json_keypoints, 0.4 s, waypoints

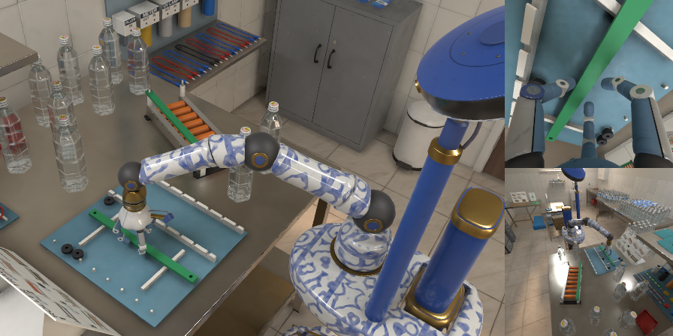R 585 327 45, 1 0 -100, 0 100 0, 45, tips 0 -31 146, 26 15 146, -25 15 146. Base. Camera -150 997 1200, 38 -65 -66, -82 -57 9
{"arm": {"points": [584.0, 326.8, 165.1, 584.7, 294.8, 45.1, 584.9, 359.3, 45.2], "thumb": [0.0, -31.5, 145.9], "index": [25.7, 15.0, 145.6], "middle": [-25.5, 14.9, 145.9]}, "base": [0.0, 0.0, 0.000]}

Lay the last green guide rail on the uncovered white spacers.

{"arm": {"points": [583.0, 327.1, 151.3, 584.2, 293.6, 31.3, 584.3, 360.9, 31.4], "thumb": [0.0, -31.5, 146.9], "index": [27.8, 15.9, 146.7], "middle": [-27.4, 15.8, 146.9]}, "base": [-0.1, 0.2, 0.000]}
